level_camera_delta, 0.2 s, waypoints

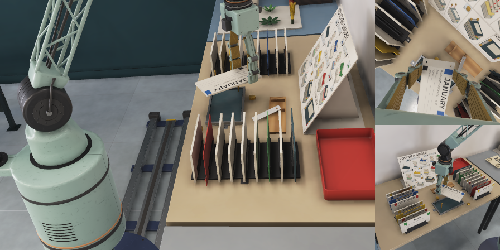R 91 809 1497, 1 100 0, 41 0 -91, 104. Camera 942, -8 56 83, 99 13 0

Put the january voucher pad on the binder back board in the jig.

R476501508500462501488
